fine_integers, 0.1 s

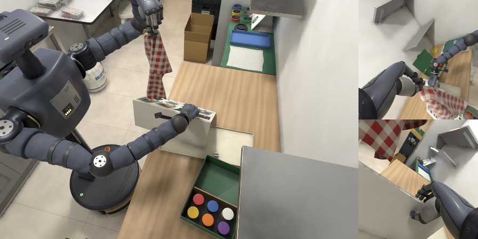R 596 191 180, 3 32 -95, 9 94 32, 37, tips 16 21 124, 21 72 125, 4 73 125, -13 72 122, -28 70 109. L 422 262 561, 19 -17 -97, -72 64 -26, 0, tips 12 -39 125, 26 -46 124, 7 -52 126, -10 -43 56, -22 -42 51. Base. Camera 735 -415 1002, -17 57 -81, 96 29 0
59609,19118,17967,1518,30820,5052,3700,1566,2058,12438,2097,7224,12485,418,7292,12501,-1253,7165,12185,-2779,7014,10900,42237,26193,56067,-12339,27483,-3556,0,1195,-3879,12520,2574,-4623,12436,703,-5205,12637,-1023,-4307,5615,-2184,-4153,5120,0,0,0

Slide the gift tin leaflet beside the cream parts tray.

61317,19432,17947,1560,30795,5051,2137,1598,2708,12341,2095,6999,12484,405,7123,12493,-1237,7041,12192,-2770,7036,10899,42274,26222,56050,-12337,27488,-3570,45,1823,-7168,11047,1862,-3415,11892,457,-3604,11724,-1037,-4336,5599,-2144,-4149,5119,13,0,-1
